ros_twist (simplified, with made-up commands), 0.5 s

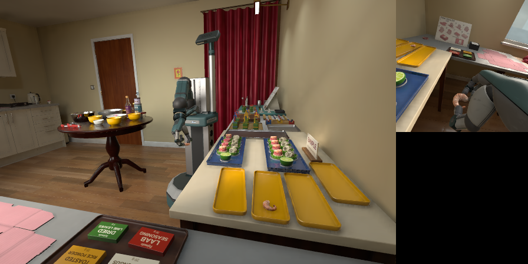R 743 418 47, 1 45 -89, 100 -4 0, 17, tips 17 24 107, 17 67 107, 6 44 67. Base. Camera 1462 901 314, -84 -49 -23, -50 87 -4

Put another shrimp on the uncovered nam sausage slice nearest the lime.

twist: {linear: {x: -0.143, y: 0.139, z: 0.017}, angular: {x: -0.03, y: -0.01, z: 0.27}}
gripper: {position: 0.014}
thumb: {thumb_x: 0.000, thumb_y: 0.000, thumb_z: 0.000}
index: {index_x: 0.000, index_y: 0.000, index_z: 0.000}
middle: {middle_x: 0.000, middle_y: 0.000, middle_z: 0.000}
cmd_vel: {linear: {x: 0.000, y: 0.000}, angular: {z: 0.000}}
